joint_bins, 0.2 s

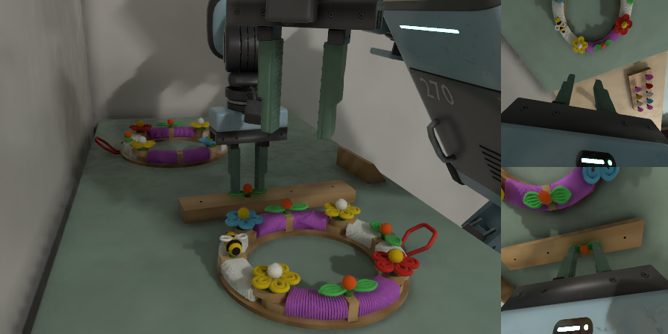R joints 133 12 -109 103 -83 71 -13, 443 1 44, -1 1 -100, 98 19 0, 29. L joints 139 63 -86 116 105 -103 116, 444 305 220, 1 0 -100, -87 49 -1, 36. Torso joints 325. Base. Camera 533 656 305, -13 -93 -33, -99 14 2

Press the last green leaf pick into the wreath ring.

128 128 128 128 128 128 128 67 128 128 128 128 128 128 128 84 128 128 128 128
